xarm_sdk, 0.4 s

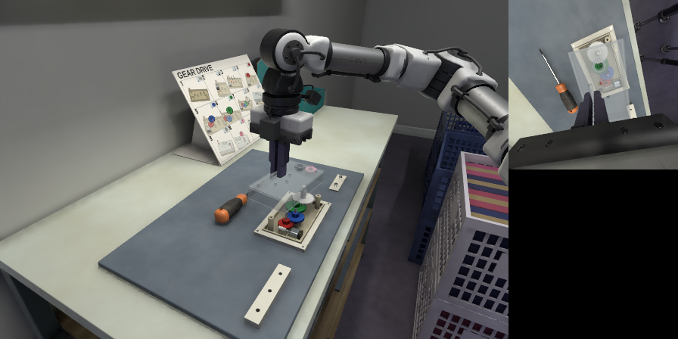R 661 -40 134, 0 1 -100, -99 12 0, 5. Camera 422 442 418, 46 -75 -47, -85 -52 0
arm.set_servo_cartesian([661.3, -40.3, 134.2, 180.0, 0.8, -96.7])
arm.set_gripper_position(39)

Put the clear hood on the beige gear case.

arm.set_servo_cartesian([646.5, -52.6, 112.7, 179.8, 0.5, -87.8])
arm.set_gripper_position(3)
